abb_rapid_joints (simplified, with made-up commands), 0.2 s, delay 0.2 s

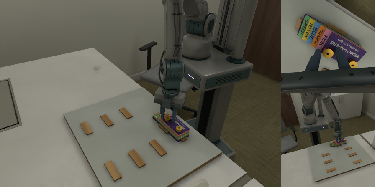R joints -27 41 17 120 -32 22 28, 380 286 77, 1 1 -100, -67 74 0, 35. Torso joints 550. Base. Camera 754 865 645, -33 -77 -55, -92 40 0
MoveAbsJ [-27.3,41.3,17.4,120.4,-32.3,22.0,28.4], v10, fine, tool0;
g_MoveTo 35.4;
Set_torso [549.6];
Set_base [0.0,0.0,0.0];

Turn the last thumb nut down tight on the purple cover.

MoveAbsJ [-17.8,44.1,28.8,120.2,-47.0,27.1,-8.3], v300, fine, tool0;
